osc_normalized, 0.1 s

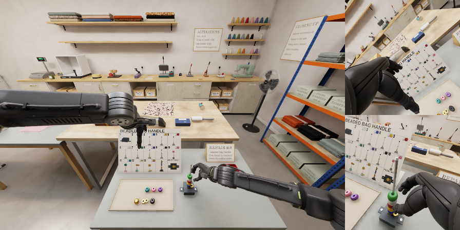R 504 -125 149, 0 50 -87, 100 0 0, 31, tips 13 18 104, 20 61 105, 6 61 105, -8 35 47, -19 35 43. L 502 113 424, 0 0 -100, -100 0 0, 81, tips 13 10 103, 18 -89 104, 3 -90 105, -11 -90 102, -24 -88 86. Base. Camera 145 -2 735, 86 -2 -51, -2 -100 0

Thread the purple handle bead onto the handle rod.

[-0.091, 0.054, 0.017, 0.000, 0.000, 0.000, 0.08, 0.000, 0.000, 0.000, 0.000, 0.000, 0.000, 0.000, 0.000, 0.000, 0.000, -0.003, 0.010, 0.000, 0.000, 0.000, 0.000, 0.000, 0.000, 0.000, 0.000, 0.000, -1.00, 0.000, 0.000, 0.000, 0.000, 0.000, 0.000, 0.000, 0.000, 0.000, 0.000, 0.000, 0.000, 0.000, 0.000, 0.000, 0.000, 0.000, 0.000]
